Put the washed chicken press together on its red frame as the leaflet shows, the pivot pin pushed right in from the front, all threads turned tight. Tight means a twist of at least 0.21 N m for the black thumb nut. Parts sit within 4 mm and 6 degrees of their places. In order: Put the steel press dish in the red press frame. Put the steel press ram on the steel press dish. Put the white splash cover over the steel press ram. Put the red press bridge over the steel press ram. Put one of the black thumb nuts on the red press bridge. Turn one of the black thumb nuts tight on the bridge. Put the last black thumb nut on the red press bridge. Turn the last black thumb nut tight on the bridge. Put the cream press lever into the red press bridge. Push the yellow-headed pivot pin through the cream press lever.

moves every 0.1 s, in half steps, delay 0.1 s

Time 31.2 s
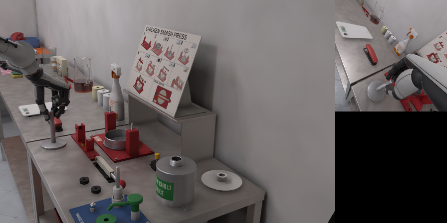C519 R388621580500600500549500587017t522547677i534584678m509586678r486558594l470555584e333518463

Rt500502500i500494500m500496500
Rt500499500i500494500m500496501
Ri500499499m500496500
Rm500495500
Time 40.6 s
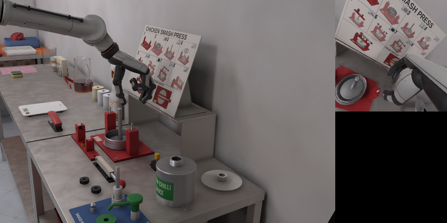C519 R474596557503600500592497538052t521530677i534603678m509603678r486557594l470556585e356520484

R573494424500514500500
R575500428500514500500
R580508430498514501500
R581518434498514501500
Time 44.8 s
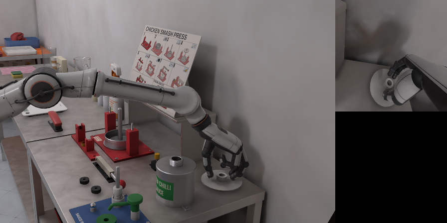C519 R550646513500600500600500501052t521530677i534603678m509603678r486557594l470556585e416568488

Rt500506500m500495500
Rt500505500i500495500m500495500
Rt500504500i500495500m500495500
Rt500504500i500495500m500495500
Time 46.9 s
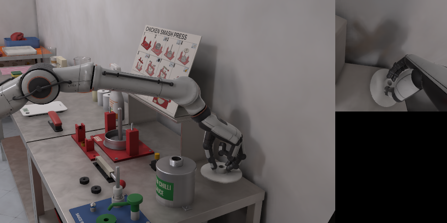C519 R549636513501600500600499501027t522543676i533591678m509591678r486558581l469559573e414565488

R452404498501506502500
R440406500500508500500
R432414503499510503500r500502499
R425422506499512503500
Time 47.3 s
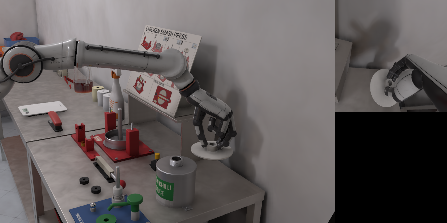C519 R538615513501600501600499495027t521543676i533590678m509590678r485560580l469560572e404550487

R418428511499512503500
R413436519499512503500
R409444525499514503500
R405454533497514503500
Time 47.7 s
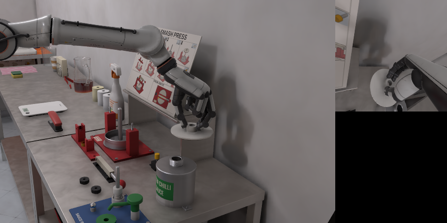C519 R520601516502600501599499486027t521543676i533590678m509590678r486561579l469560572e388535486

R406462539498514505500
R408470549500514504500
R410478555499512503500
R413486562497512503500
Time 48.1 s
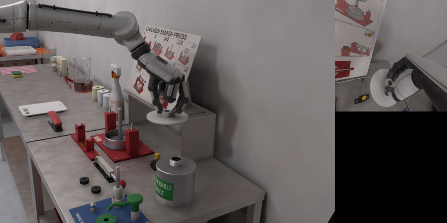C519 R500593526502600501597498475027t521543676i533590678m509590678r486561579l469560572e373526487

R415492568500514504500
R419500573500512504500
R422504576500512504500
R428510580500510504500
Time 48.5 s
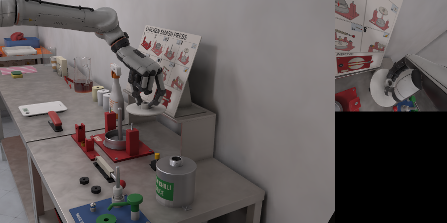C519 R483592541501600500594499466027t521543676i533590678m509590678r486561579l469560572e363523489

R432514583499510503500
R433518587499510503500
R439520586499510503500
R444524587501508504500
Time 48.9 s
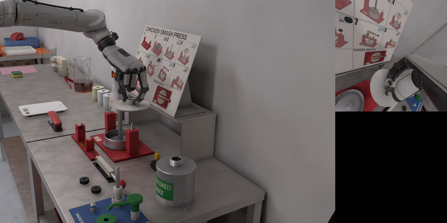C519 R468595559501600500591499458027t521543676i533590678m509590678r486561579l469560572e361524495

R448524585501508504500
R454522574501506502500
R465518559501504502500
R476512542501504502500
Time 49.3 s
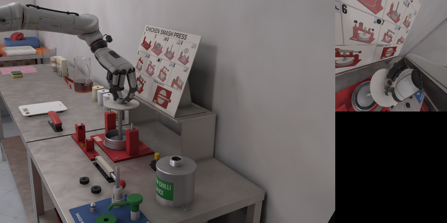C519 R458600577501600500588499453027t521543676i533590678m509590678r486561579l469560572e363528505

R483510528
R491504514
R498500505
hold
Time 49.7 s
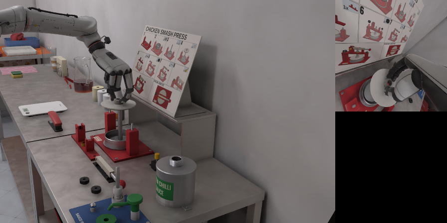C519 R455602583500600500587500451027t521543676i533590678m509590678r486561579l469560572e364530510

R499498498
hold
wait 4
R500498494
hold
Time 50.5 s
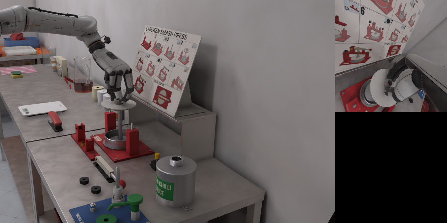C519 R455602583500600500588500452027t521543676i533590678m509590678r486561579l469560572e364531510

R500496496
hold
hold
R504506499
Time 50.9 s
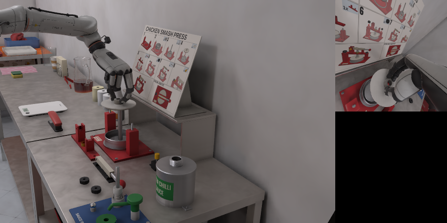C519 R455602583500600500587500452027t521543676i533590678m509590678r486561579l469560572e364530510

R509514501
R506520500
R501520497
R499526498
